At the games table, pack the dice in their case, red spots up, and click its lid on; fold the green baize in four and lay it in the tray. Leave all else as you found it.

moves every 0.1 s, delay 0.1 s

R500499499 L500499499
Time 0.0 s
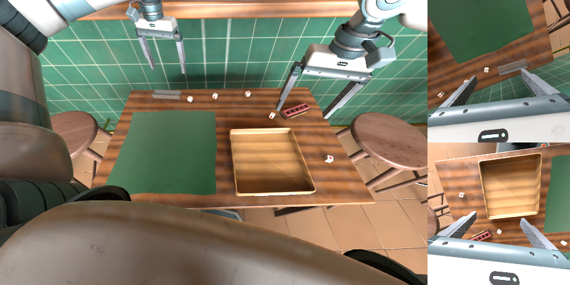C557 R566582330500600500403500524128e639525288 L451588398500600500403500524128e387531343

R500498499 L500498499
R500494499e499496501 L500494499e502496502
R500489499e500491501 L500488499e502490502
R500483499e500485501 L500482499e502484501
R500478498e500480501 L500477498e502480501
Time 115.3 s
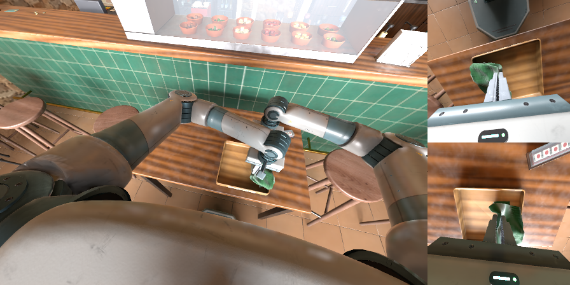C557 R550664342498600495594500466012e619593298 L543663311502600505406500535003e465593346

R462537507 L462538507
R462536508 L463536508
R465533506 L466533507
R470528506 L469528506
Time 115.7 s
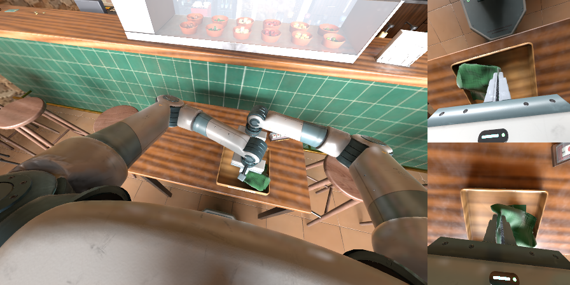C557 R537677344498600495594500466012e607601302 L530677314502600505406500535003e452599346

R474523505 L473523504
R478518504 L478518504
R486512502 L486512502
hold
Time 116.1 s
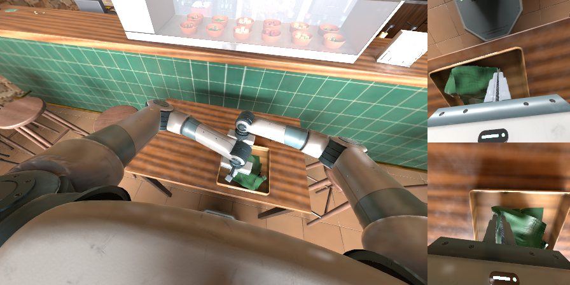C557 R529685346498600495594500466012e600605304 L522685316502600505406500535003e444602345

hold
hold
hold
L499499499
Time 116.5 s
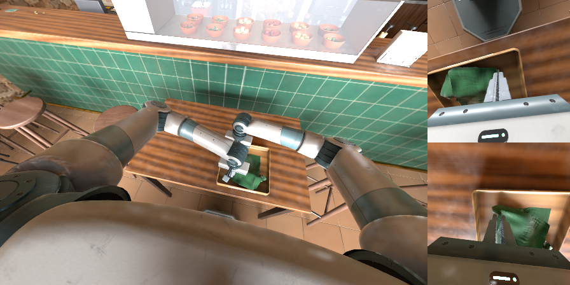C557 R528686347498600495594500466012e599606304 L521686316502600505406500535003e443602345

R498498499500500500510 L498499500500500500519
R497498500 L497499500
R496497500500500500521 L496497500500500500518
R495495500 L495495500
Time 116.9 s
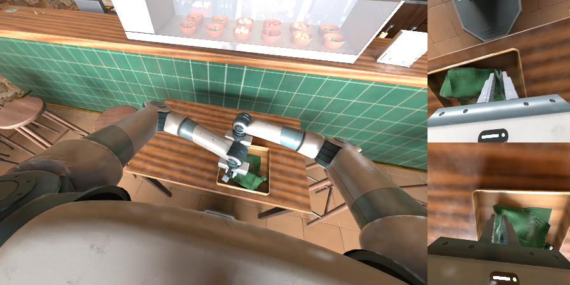C557 R528686347498600495594500466035e599605304 L520686316502600505406500535035e442602345

R495489500500500500514 L495489500500500500514
R496480500 L496481500e498487507
R497468500 L497468500e499481510
R498455499 L498455500e500474513
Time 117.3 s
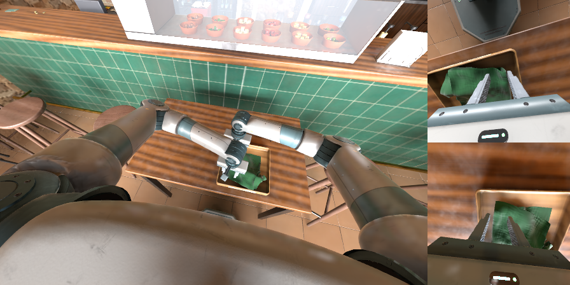C557 R526681347498600495594500466050e599603306 L519681317502600505406500535050e441598347

R497445500 L498445500e500470514
R497441500 L497441500e501467514
R497445499 L497445499e501469513
R498454499 L497455499e502474510
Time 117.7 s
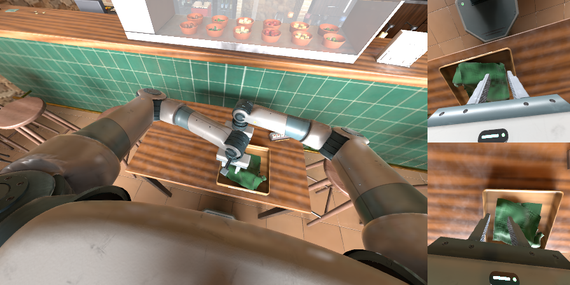C557 R525661348498600496594500466050e601595310 L518661317502600505406500535050e441588352

R499469499 L498469499
R499483499 L499483499
hold
R499498499
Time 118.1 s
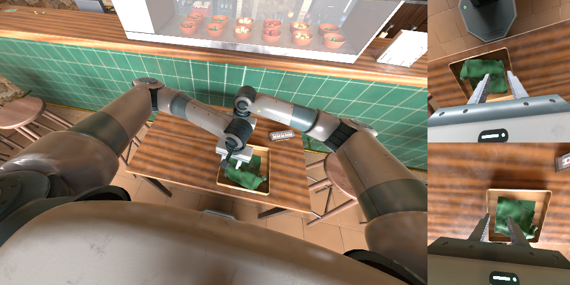C557 R525653347498600495594500466050e601591311 L518653317502600505406500535050e442583353

hold
hold
R500499499
hold
hold
R501499499 L501500499
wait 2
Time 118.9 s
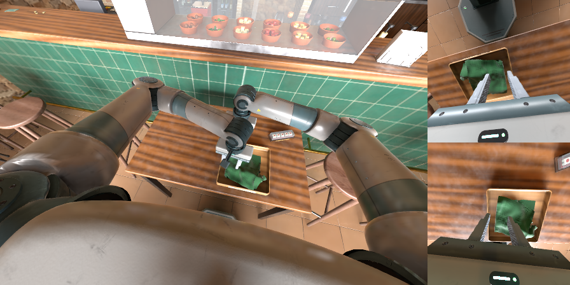C557 R525653347498600495594500466050e601591311 L518653317502600505406500535050e442583353

hold
hold
R509499499501497500497 L499499499500500500486
R520499499501494500500
R538499499501489500500
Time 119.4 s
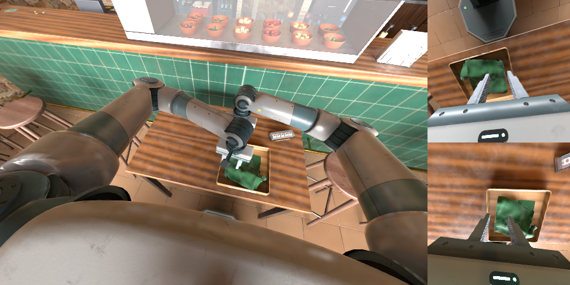C557 R526653347498600495595500467047e604590310 L518653317502600505406500535036e442583353

R553499500501485500500
R565499500501482500500
R571500500501481500500e551483471 L502499499500499500500
R573500500501480500500 L506501501500494500500
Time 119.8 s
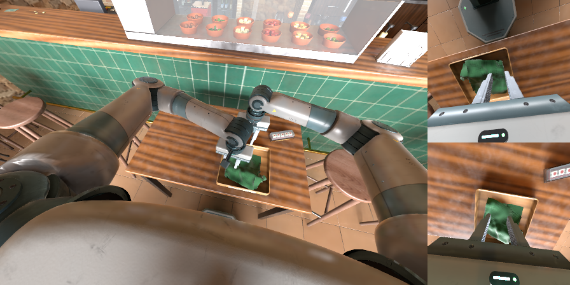C557 R544653348499600496599501484047e619586302 L518653317502600505406500535036e442583353

R573499500502480500500 L512503503499487500500
R573498501502479500500 L523506508499477500500
R573499501502479500500 L534508512498467499500
R574499501501479500500 L543510515498459499500
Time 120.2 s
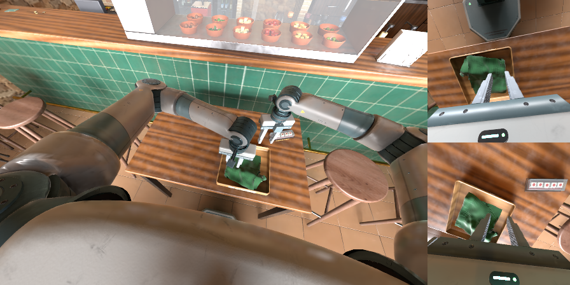C557 R570653348499600498600501509047e634580290 L523654319501600504402500517036e447587352

R573499500501480500500 L547511517498454500500e536517489
R570499500501480499500 L549513517498451500500
R565499500502481499500 L550513518498451500500
R553499500501485499500 L548513517498452500500
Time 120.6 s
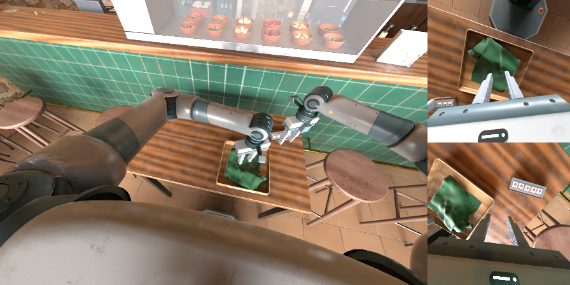C557 R594653348499600499595501532047e644576278 L539659325499600501407499464036e460593347

R538498500501489499500 L543514516499456501500
R521498500 L533522512499466501500
L522531508500478500500e521516485
R501498500500499500500 L511536504501488499500e510516488
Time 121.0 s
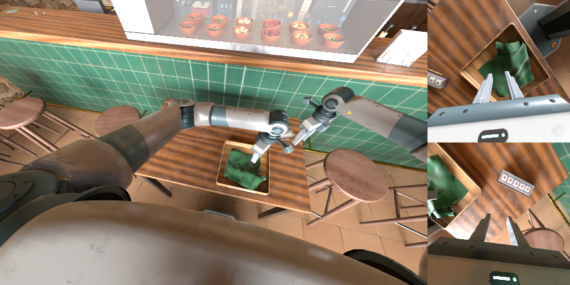C557 R607653348500600500590500544047e647574273 L554667330497600497436496423036e471599341

L503534502
L500523500
hold
hold
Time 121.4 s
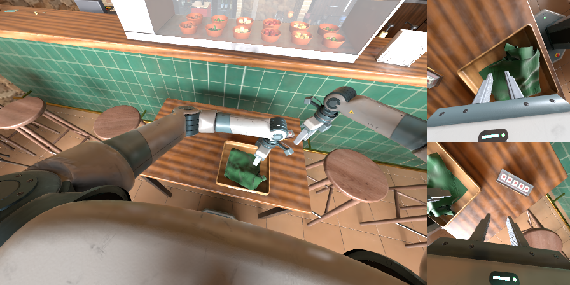C557 R607653348499600500590500544047e647574273 L555676331498600498440497420036e472603339

hold
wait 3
R498499499 L498499499
R497499499 L498499500
hold
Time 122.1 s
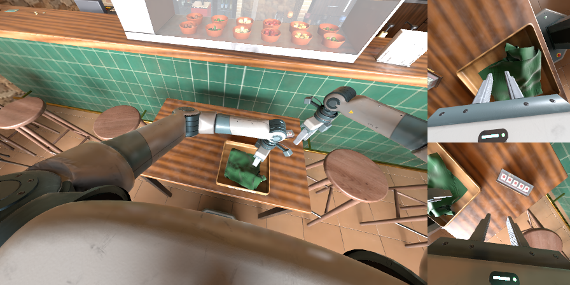C557 R607653348500600500590500544047e647574274 L555676331498600498440498420036e472603339

hold
hold
L498508499
L498518498
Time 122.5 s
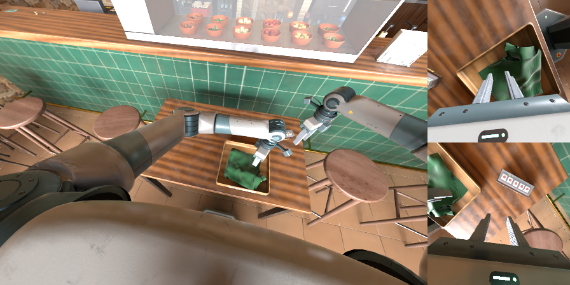C557 R607653348500600500590500544047e647574274 L555677331498600498440498420036e471603339

L498526498
L499527499
L499524499
L499518499
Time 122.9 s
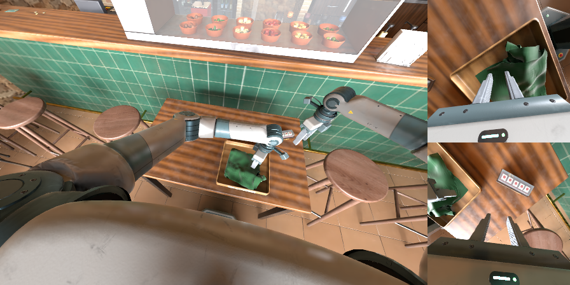C557 R607653348500600500590500544047e647574274 L555686331498600498440497420036e472608336

L499510499
hold
hold
hold
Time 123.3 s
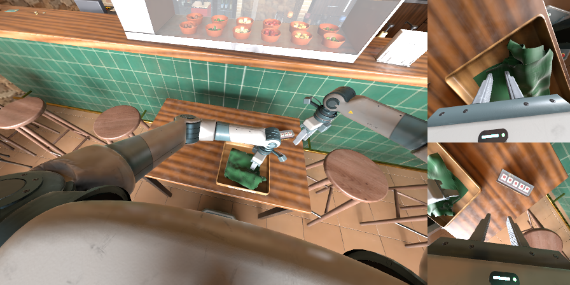C557 R607653348500600500590500544047e647574274 L555689331498600498440497420036e472609335

L498500498500500500497
L497500497500500500490
L496500496
L496499496500500500494e499498501
L496499495
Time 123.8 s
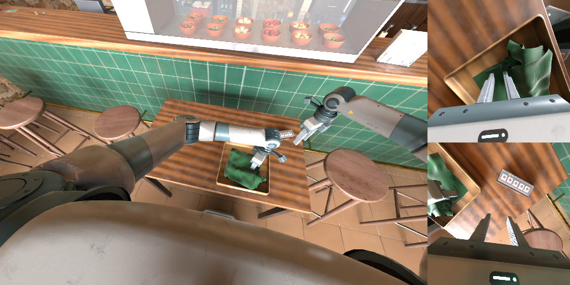C557 R607653348499600500590500544047e647574274 L554689330498600498440497420020e471609335

L496499496500500500492
L496500495
L495499494
hold
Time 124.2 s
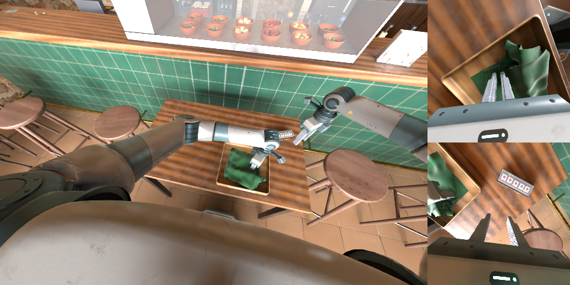C557 R607653348500600500590500544047e647574274 L553689328498600498440497420012e470610335

hold
hold
L499500499500500500494
L499499499500500500494
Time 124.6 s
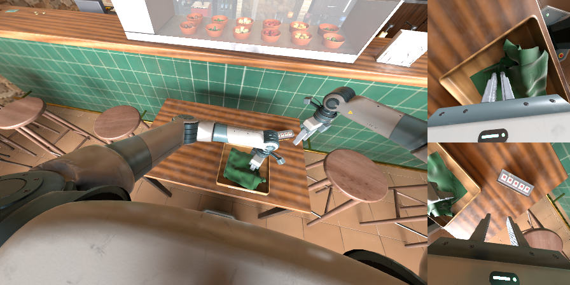C557 R607653348500600500590500544047e647574274 L553689328498600498440497420012e470610335

hold
hold
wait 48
L499497499
L499491500
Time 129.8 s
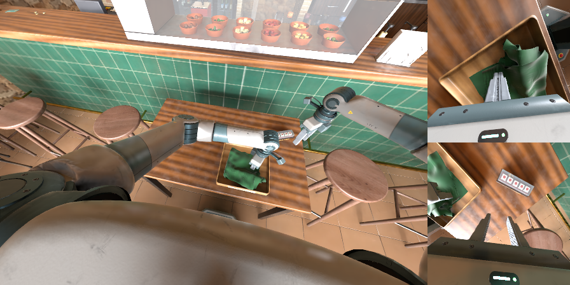C557 R607653348500600500590500544047e647574274 L553689327498600498440497420001e470610335

L498483500
L495475501500500500495
L491469501
L490469501e492486512
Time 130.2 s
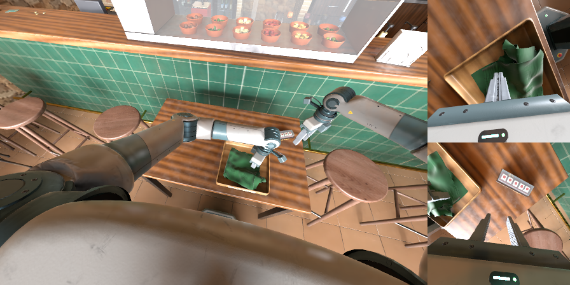C557 R607653348499600500590500544047e647574274 L552682328498600498440497420001e468607337

L490473501e493486511
L493482500
hold
hold
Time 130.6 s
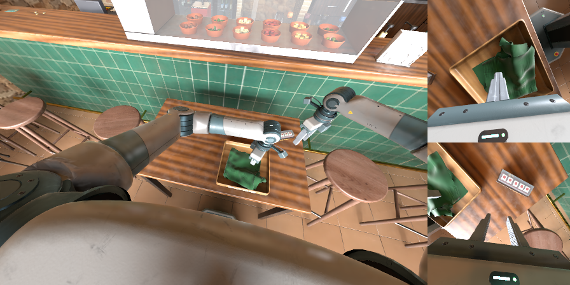C557 R607653348500600500590500544047e647574274 L549675328498600498440497420000e466604340

hold
hold
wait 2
L499499500500500499540
L499499500500500499540
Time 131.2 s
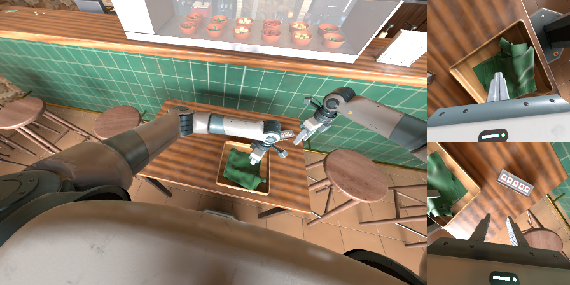C557 R607653348500600500590500544047e647574274 L549675328498600498440497420012e466604340

L499499499500500500530
hold
L503500500501502500500
L509501503502505498500
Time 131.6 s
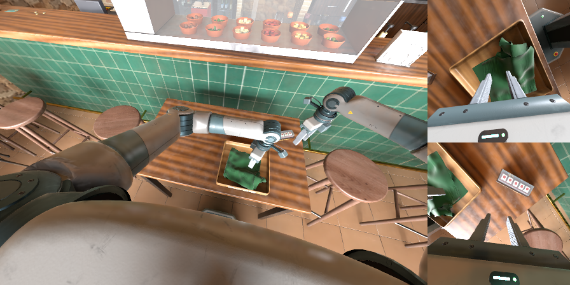C557 R607653348500600500590500544047e647574274 L550675328498600498440497420042e467604340

L518503506503508497500
L525504509504511496500
L525509509504511497500
L519517506503509497500
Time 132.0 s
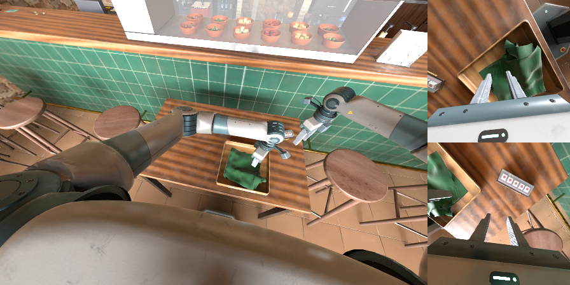C557 R607653348500600500590500544047e647574274 L558677331502600502430503429042e472603339

L510524503
L503527500
L500524500e503509493
L499519500
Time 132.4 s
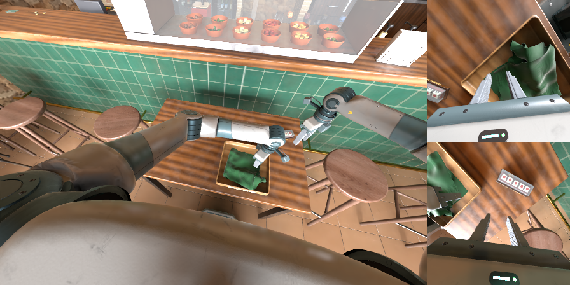C557 R607653348500600500590500544047e647574274 L560685332503600503428504431042e474606336

L499513499
L497507497
L496502496500500500490
L494500495
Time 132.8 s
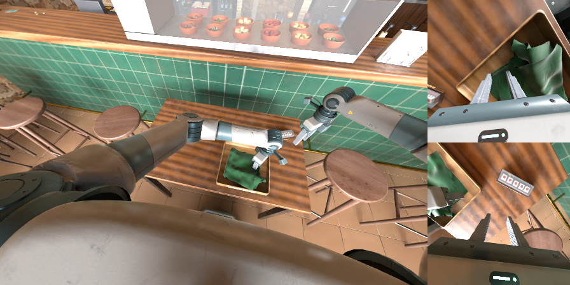C557 R607653348500600500590500544047e647574274 L559689331503600503428504431032e474608335

L494500495500500500490
L494500495
L494500495500500500490
L493500494
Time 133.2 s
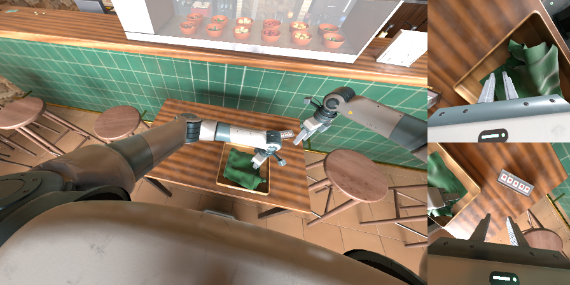C557 R607653348500600500590500544047e647574274 L558689330503600503428504431012e472608335

L494499494500500500494
L496499496500500500494
L498498498500500500495
hold
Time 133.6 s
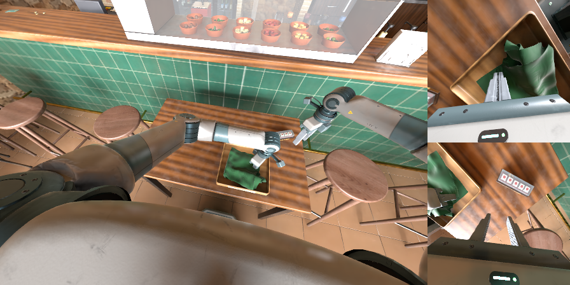C557 R607653348500600500590500544047e647574274 L557689329503600503428504431000e471609335

L499494499
L498488499
L496479500
L493471501e494487511
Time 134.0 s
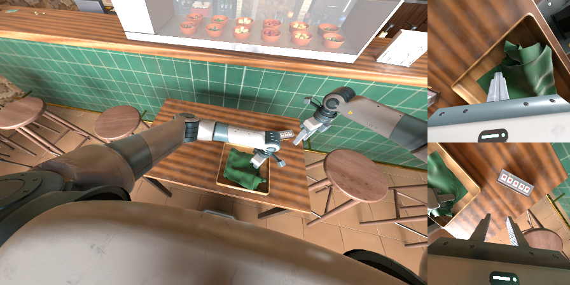C557 R607653348499600500590500544047e647574274 L556685329503600503428504431000e470608336

L491468501e493484513
L490470502
L492478501500500500500
L495487500
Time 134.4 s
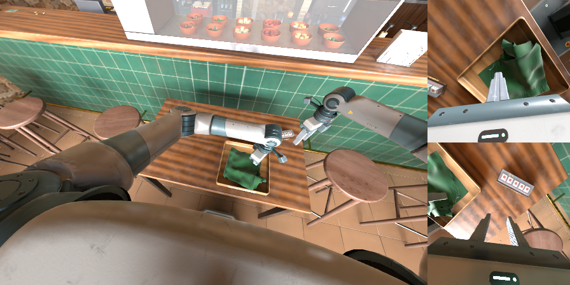C557 R607653348500600500590500544047e647574274 L554675330503600503428504431000e468603340

hold
hold
hold
L498501505499495501536
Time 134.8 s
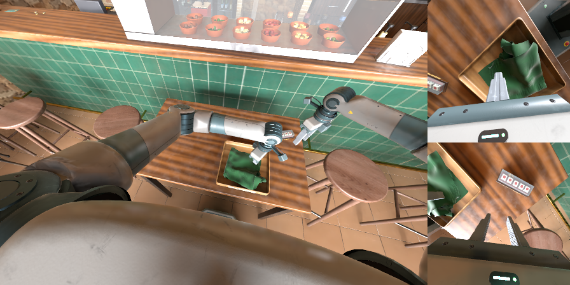C557 R607653348499600500590500544047e647574274 L553675329503600503428504431000e467602341

L498505510498490502500
L497513512497487503500
L498521510497488502500
L498527506
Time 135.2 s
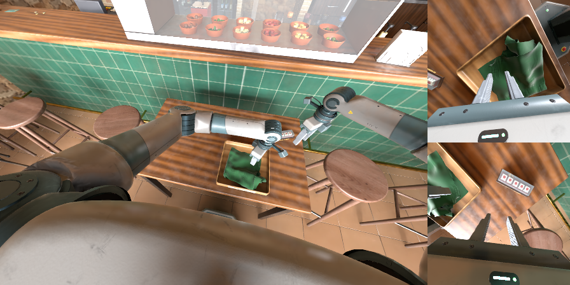C557 R607653348500600500590500544047e647574274 L553679333500600500437500422036e468604339

L499530503
L499527500500499500500
L499521499e504506494
L499511500
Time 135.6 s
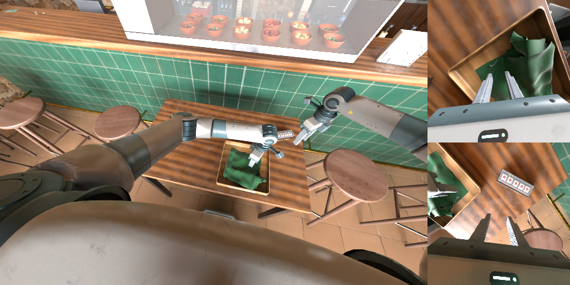C557 R607653348500600500590500544047e647574274 L553688334499600499440499420036e469609336

L498505500501500500493
L498502499
R499499500 L498502498500500500492
L497502497
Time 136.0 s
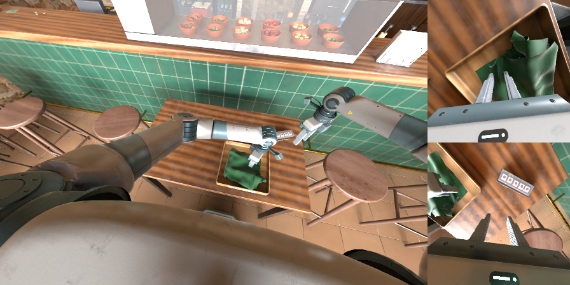C557 R607653348500600500590500544047e647574274 L553689334499600499440499420021e469608336

hold
hold
hold
L497502498500500500490
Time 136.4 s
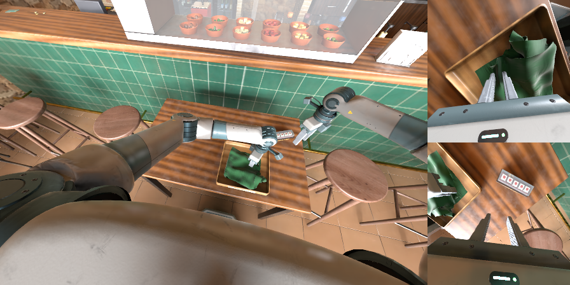C557 R607654348499600500590500544047e647574274 L553689334499600499440499420021e469608336

L497502498500500500490
L498501499500500500494
L498501499500500500494
hold
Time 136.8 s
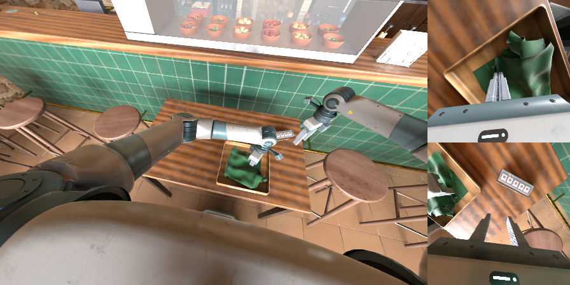C557 R607653348500600500590500544047e647574274 L553689333499600499439498420002e469608336

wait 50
L498500499
L498498499
L498492500
L497484500
L493473501
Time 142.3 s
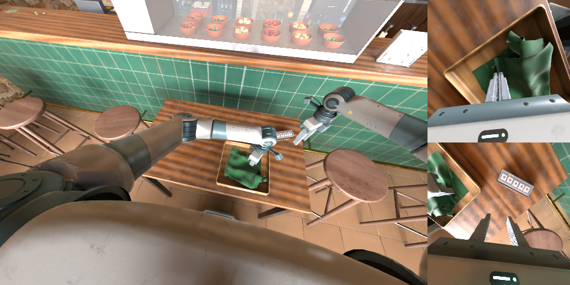C557 R607653348499600500590500544047e647574274 L552687333499600499440498420002e468608337

L489467501
L488467502
L488471502
L492481501500500500500
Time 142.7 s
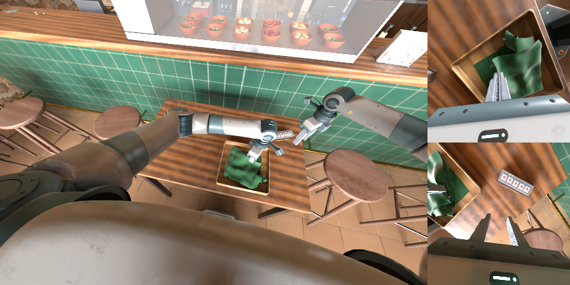C557 R607653348500600500590500544047e647574274 L549676334499600499439499420002e465604340

hold
L498497499
hold
hold
hold
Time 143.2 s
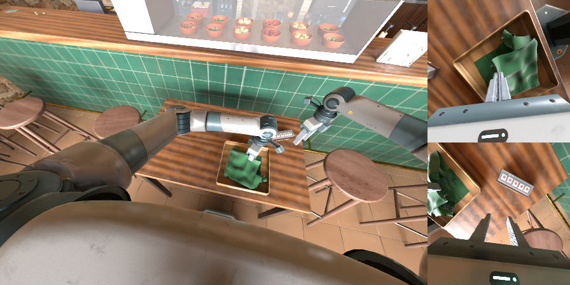C557 R607653348500600500590500544047e647574274 L548674334499600499440499420002e464603341

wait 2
L495495501500505500500e497493505
L490490502500511500500
L483481505501521499500
L477475506501529499500
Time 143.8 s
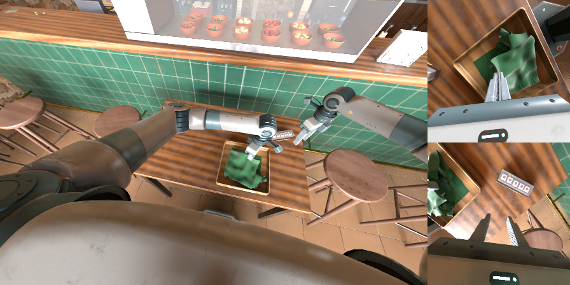C557 R607653348499600500590501544047e647574274 L545672335499600499431499428002e461600344

L471471509500536499500
L468470509500541500500e472470519
L468475509500543500500e472470517
R498499499500499499500 L470480508500544500500
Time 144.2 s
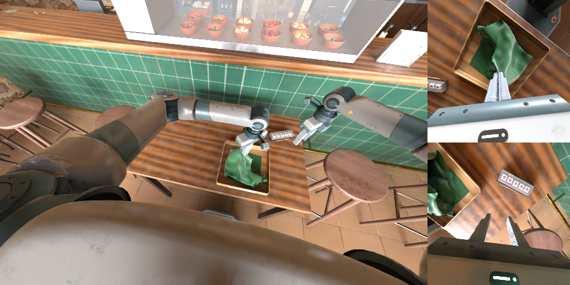C557 R607653348499600500590500544047e647574274 L536662338500600500406500466002e452591350

R490501498500496499500 L471485507500544500500
R479504496500491499500 L471486506500544501500
R462509494499483499500 L471487506500544501500
R447513492499476499500 L471489507499544501500
